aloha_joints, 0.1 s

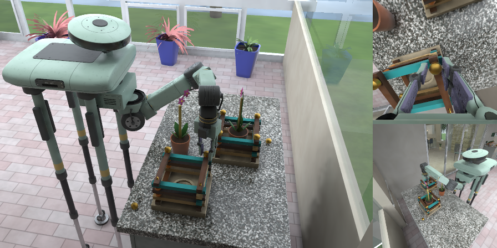R joints -18 123 73 89 56 104 -152, 601 -277 162, 0 0 -100, 95 -32 0, 31. Torso joints 609. Base. Camera 678 -1199 967, -13 80 -59, 99 16 0
[-0.308, 2.153, 1.282, 1.557, 0.977, 1.822, -2.661, 0.26, 0.609, 0.000, 0.000, 0.000]

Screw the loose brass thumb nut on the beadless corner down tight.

[-0.313, 2.168, 1.298, 1.554, 0.961, 1.808, -2.844, 0.26, 0.610, 0.000, 0.000, 0.000]
